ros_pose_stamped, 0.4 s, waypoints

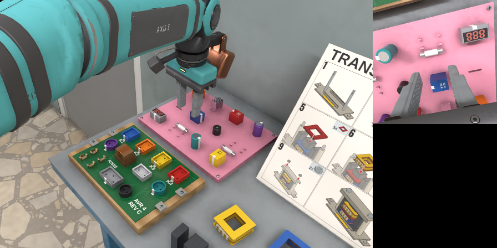R 591 190 70, 0 1 -100, 4 100 1, 38. Camera 116 -242 541, 57 52 -63, 70 -71 4
pose: {position: {x: 0.5911, y: 0.1896, z: 0.0700}, orientation: {x: -0.019, y: -1.000, z: -0.003, w: 0.001}}
gripper: {position: 0.0375}

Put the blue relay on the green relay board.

pose: {position: {x: 0.6243, y: 0.1896, z: 0.0573}, orientation: {x: -0.018, y: -1.000, z: -0.002, w: -0.004}}
